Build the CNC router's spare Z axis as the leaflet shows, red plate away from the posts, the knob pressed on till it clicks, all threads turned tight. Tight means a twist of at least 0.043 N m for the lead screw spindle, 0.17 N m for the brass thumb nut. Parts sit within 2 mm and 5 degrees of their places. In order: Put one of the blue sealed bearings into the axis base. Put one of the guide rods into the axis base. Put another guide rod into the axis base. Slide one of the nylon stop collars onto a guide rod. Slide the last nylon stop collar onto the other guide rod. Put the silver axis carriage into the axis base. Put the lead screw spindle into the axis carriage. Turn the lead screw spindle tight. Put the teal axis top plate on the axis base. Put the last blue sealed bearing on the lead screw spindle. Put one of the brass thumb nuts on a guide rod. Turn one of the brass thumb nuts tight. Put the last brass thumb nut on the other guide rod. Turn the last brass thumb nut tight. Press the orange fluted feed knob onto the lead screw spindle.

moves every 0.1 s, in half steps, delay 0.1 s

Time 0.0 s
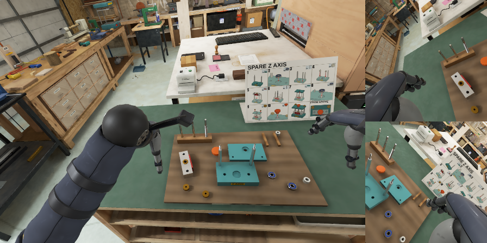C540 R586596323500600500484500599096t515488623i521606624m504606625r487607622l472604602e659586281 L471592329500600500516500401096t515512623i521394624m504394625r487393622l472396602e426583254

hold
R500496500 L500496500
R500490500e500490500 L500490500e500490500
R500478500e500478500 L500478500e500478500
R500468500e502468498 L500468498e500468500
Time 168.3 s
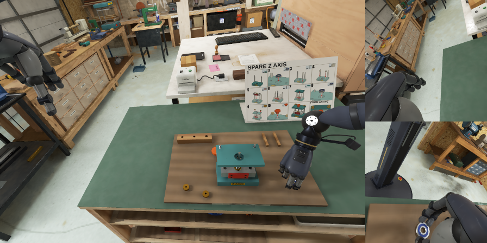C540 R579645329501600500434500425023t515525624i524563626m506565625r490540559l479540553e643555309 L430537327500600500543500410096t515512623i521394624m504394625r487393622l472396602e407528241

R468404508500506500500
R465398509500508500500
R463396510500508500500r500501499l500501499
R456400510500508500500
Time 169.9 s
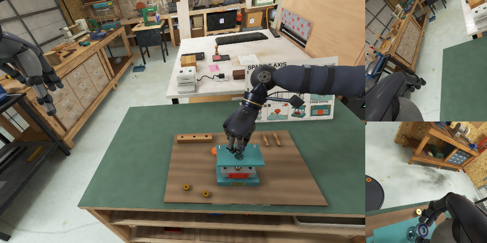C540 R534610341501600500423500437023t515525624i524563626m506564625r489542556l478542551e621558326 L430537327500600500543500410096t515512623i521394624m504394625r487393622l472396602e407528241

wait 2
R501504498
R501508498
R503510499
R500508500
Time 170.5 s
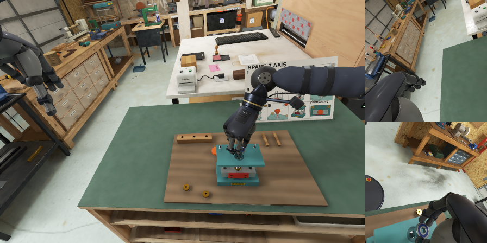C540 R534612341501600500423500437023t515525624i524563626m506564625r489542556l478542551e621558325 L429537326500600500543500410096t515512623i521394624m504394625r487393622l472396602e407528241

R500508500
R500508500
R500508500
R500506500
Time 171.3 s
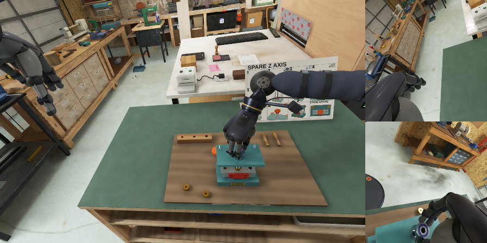C540 R534615341501600500423500437023t515525624i524563626m506564625r489542556l478542551e620559325 L429537326500600500543500410096t515512623i521394624m504394625r487393622l472396602e407528241

R500510500e499496504
R500510500e499496502
R502510501
R501510498
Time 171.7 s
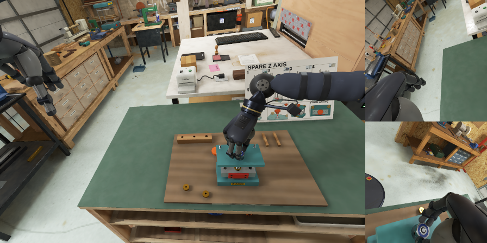C540 R534617341501600500423500437023t515525624i524563626m506564625r489542556l478542551e620559325 L429537327500600500543500410096t515512623i521394624m504394625r487393622l472396602e407527241

R501510498
R502510501
hold
hold
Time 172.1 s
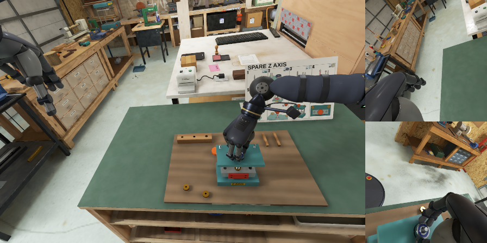C540 R534619341501600500423500437023t514526624i524563626m506565625r489542556l478542551e620560325 L429537326500600500543500410096t515512623i521394624m504394625r487393622l472396602e407528241

R501500498t503510498r500501500
hold
Rt502507499i499496499m500497499
R500498500t500503500i500499500m500499500
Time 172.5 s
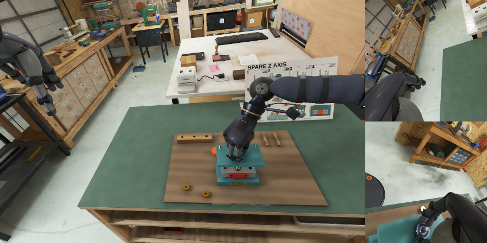C540 R534619341501600500423500437023t515525624i524563626m506565625r490543556l478542551e620560325 L429537326500600500543500410096t515512623i521394624m504394625r487393622l472396602e407527241

Rt499499500i500501500m500501500r500499500
Rt499498500i500502500m500502500
Rt500497500i500503500m500504500
Rt500496500i500504500m500505500
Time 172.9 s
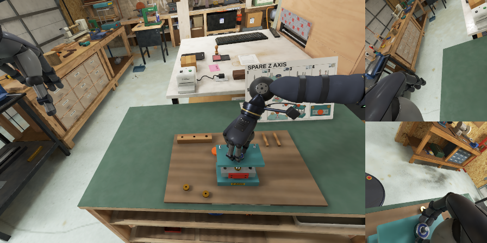C540 R534619341501600500423500437027t514523625i524564626m506566625r490542556l478542551e620560325 L429537326500600500543500410096t515512623i521394624m504394625r487393622l472396602e407527241

R500498500i500509500m500506500r500499502l501498502
Rt501498500r500499506l500499503
Rm500503500r500500505l501498505
Rr500499503l500499503
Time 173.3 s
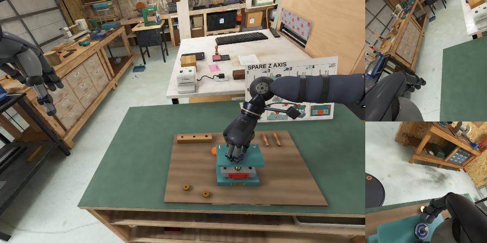C540 R534619341501600500423500437038t515520625i524573626m506572625r490541560l478541554e620560325 L429537326500600500543500410096t515512623i521394624m504394625r487393622l472396602e407527241

R502498501t500507500i500493500m500495500r500499505l501499505
R502494501
R501492503m500495500
R501492504t500504499i499496499m500498499
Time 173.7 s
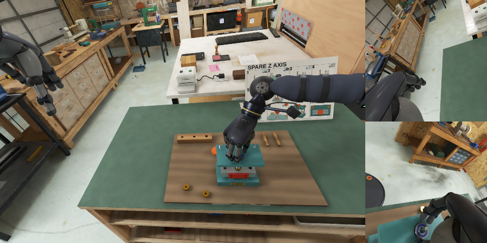C540 R534618341501600500423500437027t515526625i524568626m506569625r490540565l479539559e620559325 L429537326500600500543500410096t515512623i521394624m504394625r487393622l472396602e407527241

R501494503t500501500i500499500m500498500
R502496501
Rt500499500i500501500
R500500500
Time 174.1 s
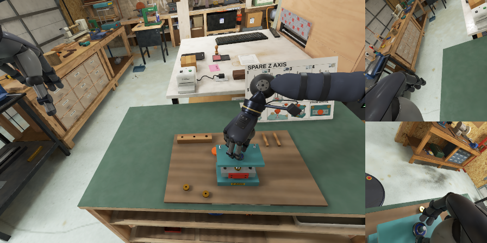C540 R535617342501600500423500437024t515527625i524566626m506566625r490540566l479539559e620559325 L429537326500600500543500410096t515512623i521394624m504394625r487393622l472396602e407527241

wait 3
R500502500
hold
R500500500
hold
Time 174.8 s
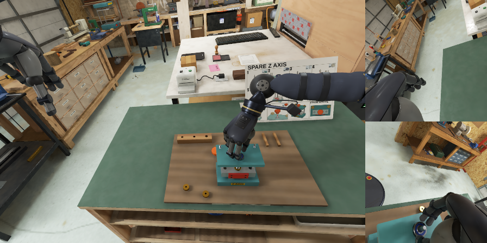C540 R534617342501600500423500437024t515527624i524566626m506566625r490540566l479539559e620559325 L429537326500600500543500410096t515512623i521394624m504394625r487393622l472396602e407527241

hold
Rt500505500i500494500m500495500
hold
Rt500505500
Rt500503499i500498499m500498499
Rt501507498i500496498m500496498r500501498l500500498
Rt500501500i500499500m500499500r500501500l500499500
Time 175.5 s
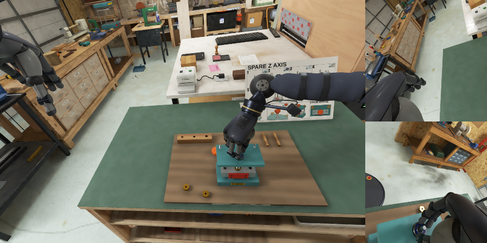C540 R534617342501600500423500437012t515533624i523560625m506561625r490540566l479539559e620559325 L429537326500600500543500410096t515512623i521394624m504394625r487393622l472396602e407527241

R500502500t500503500i500498500m500498500r500500499l500500499
Rt500504499i499498500m500498500r500500497l501500497
R500504500t500498501i500502501m500501501r500500501l500500501
R500506500i500503501r500500502
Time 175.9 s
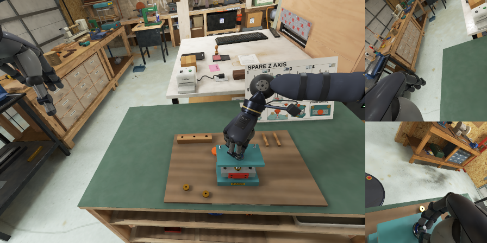C540 R534617342501600500423500437005t516537623i523557625m506558624r490540563l479539557e620559325 L429537326500600500543500410096t515512623i521394624m504394625r487393622l472396602e407527241

R501506498r500500502l500500502
R500506500r500500501
R500506500
R500508500
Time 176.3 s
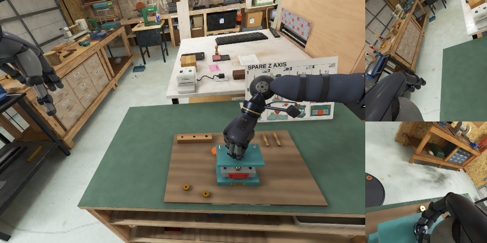C540 R534618342500600500423500437011t515533625i523560626m506560625r490540566l479539559e620560325 L429537326500600500543500410096t515512623i521394624m504394625r487393622l472396602e407527241

R502510501i501501500
R502510501500498500500m501502500
R501500503500500500500
hold
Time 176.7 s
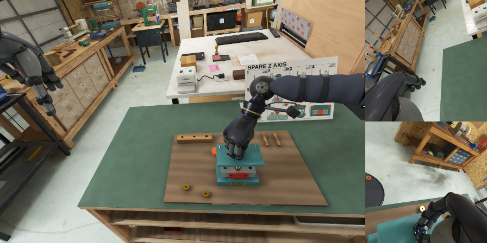C540 R534619342500600500423500436011t515533625i524559625m506560625r490540566l479539559e620560325 L429537326500600500543500410096t515512623i521394624m504394625r487393622l472396602e407528241

Ri500502500
Ri500501500
Rm499499500
hold
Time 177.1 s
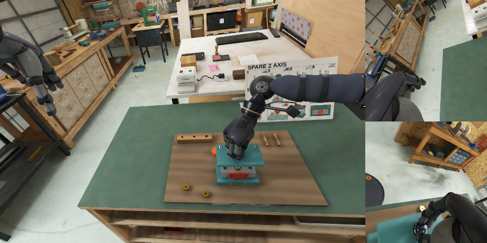C540 R534619342500600500423500437013t515533625i524561625m507561625r490540566l479539559e620560325 L429537326500600500543500410096t515512623i521394624m504394625r487393622l472396602e407528241

R501492498t500492500i500509500m499508500
R503476499t500488500i500515500m500512500
R503470499i500511500
R501482498500498500500i500504500
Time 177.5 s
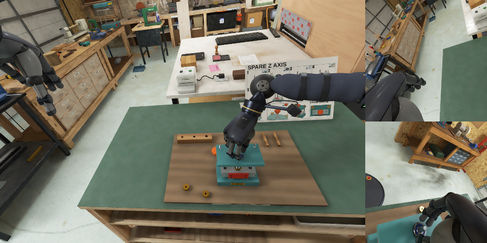C540 R535615342500600500423500437031t515525625i524571625m506570625r490540566l479539559e621558325 L429537327500600500543500410096t515512623i521394624m504394625r487393622l472396602e407527241

hold
hold
hold
R482490498500504500500t500493500i500506500m500506500
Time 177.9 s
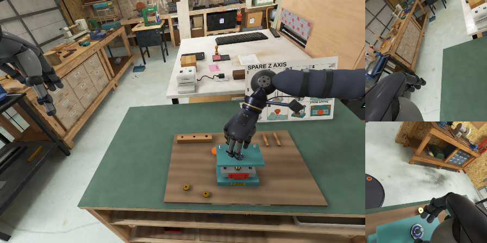C540 R535614342500600500423500436036t515522625i524573625m506573625r490540566l479539559e621558325 L429537326500600500543500410096t515512623i521394624m504394625r487393622l472396602e407527241

R462480493500506500500t500492500i500507500m500507500
R439476492500508500500
R421478490500510500500
R405482488500514500500
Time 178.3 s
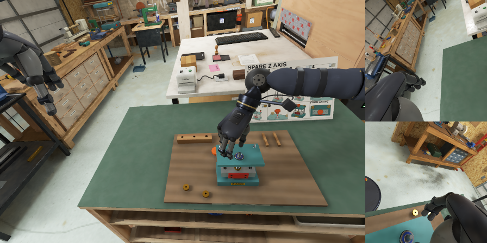C540 R525610340500600500420500440050t515514625i524579625m506579625r490540566l479539559e613560328 L430537326500600500543500410096t515512623i521394624m504394625r487393622l472396602e407527241

R396492488500516500500
R399516486502516501500e421514513
R405540486502516501500e427520504
R422566488502516501500e437530493
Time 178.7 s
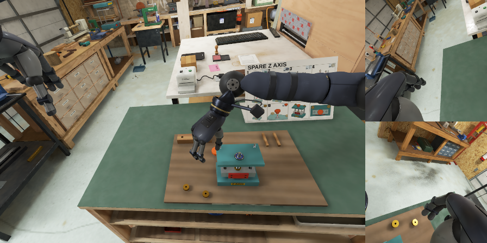C540 R503611338501600500414501449051t515514625i524579625m506579625r490540566l479539559e596563331 L429537326500600500543500410096t515512623i521394624m504394625r487393622l472396602e407528241

R437584491500518500500
R449596493499518502500
R458598494501514503500
R466590495502512501500
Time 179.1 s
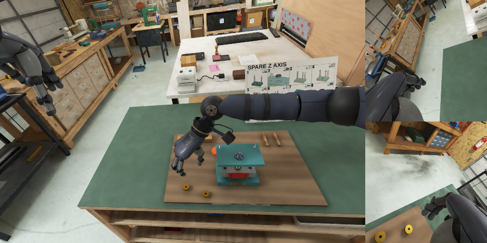C540 R490629336501600499408500460051t515514625i524579625m506579625r490540566l479539559e584572326 L429537326500600500543500410096t515512623i521394624m504394625r487393622l472396602e407528241

R473574497502510501500
R486556497502506501500
R494538498
R500520500
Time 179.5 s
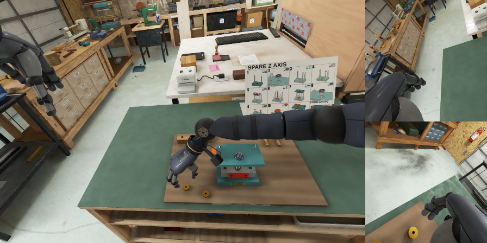C540 R485644335501600500406501466051t515514625i524579625m506579625r490540566l479539559e578577322 L429537326500600500543500410096t515512623i521394624m504394625r487393622l472396602e407528241

hold
hold
hold
R500514500499502502500t500506500i500496500m500496500
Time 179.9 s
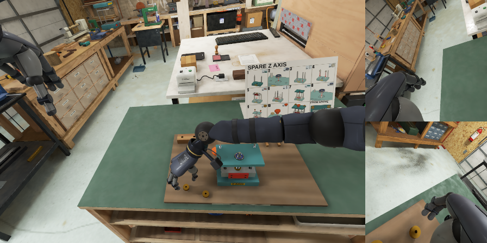C540 R485645335501600500406501466051t515514625i524579625m506579625r490540566l479539559e578577322 L429537326500600500543500410096t515512623i521394624m504394625r487393622l472396602e407528241

R499530502t500507500i500495500m500495500
R499534502t500507500i500495500m500495500
R499532502t500505500i500495500m500495500
R500524500t500504500i500496500m500495500
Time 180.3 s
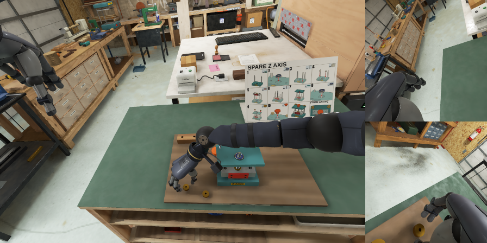C540 R484652336500600500406500467037t515521625i524574625m506574625r490540566l479539559e576580320 L429537326500600500543500410096t515512623i521394624m504394625r487393622l472396602e407528241

R498516499502500501500t500504500i500496500m500495500
R500508500t500505500i500496500m500495500
Rt500505500i500496500m500495500
Rt500505500i500496500m500495500
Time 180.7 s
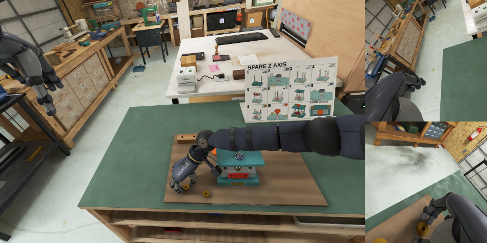C540 R484654335500600500406500467026t515527625i524568625m506567625r490540566l479539559e575580319 L429537326500600500543500410096t515512623i521394624m504394625r487393622l472396602e407528241

Rt500505500i500496500m500495500
Rt500505500i500496500m500495500
Rt499500500i500496500m501500500
Ri500495500
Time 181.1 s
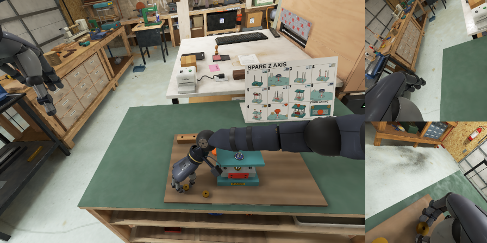C540 R484654335500600500406500467020t515529625i524564625m506564626r490540566l479539559e575580319 L429537326500600500543500410096t515512623i521394624m504394625r487393622l472396602e407528241

Rt500505499i499499500m500497499
Rt501511497i499499499m499495498r500500498l500500499
Rr500500497l501500497
Rt501511497i500497499
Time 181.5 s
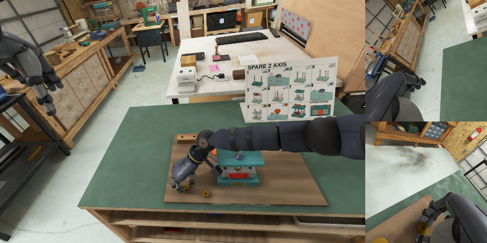C540 R484654335500600500406500467018t516531624i524565625m506564625r490540564l479539558e575580319 L429537326500600500543500410096t515512623i521394624m504394625r487393622l472396602e407528241

Rt500509498i499495499m500495499r500500497l501501497
Rm500494498r500500497
Rl500500498
Rr500500497l500500498
